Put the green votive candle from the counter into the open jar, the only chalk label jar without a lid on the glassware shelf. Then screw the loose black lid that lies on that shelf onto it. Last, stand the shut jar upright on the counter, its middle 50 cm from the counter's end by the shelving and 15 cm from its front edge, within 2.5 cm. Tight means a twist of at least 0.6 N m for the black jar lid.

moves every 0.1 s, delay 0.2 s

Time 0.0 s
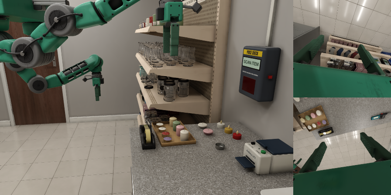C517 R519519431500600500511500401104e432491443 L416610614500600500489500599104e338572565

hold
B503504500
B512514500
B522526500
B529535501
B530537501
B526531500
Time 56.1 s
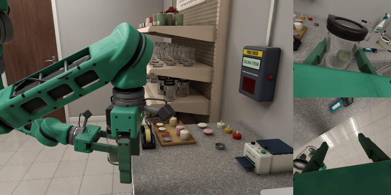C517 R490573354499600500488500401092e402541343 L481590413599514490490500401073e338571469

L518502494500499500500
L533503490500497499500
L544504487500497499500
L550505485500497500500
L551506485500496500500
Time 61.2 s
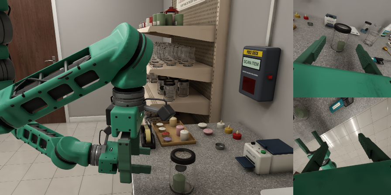C517 R490573354499600500488500401092e402541343 L502596397599512500500499400092e364575453

done
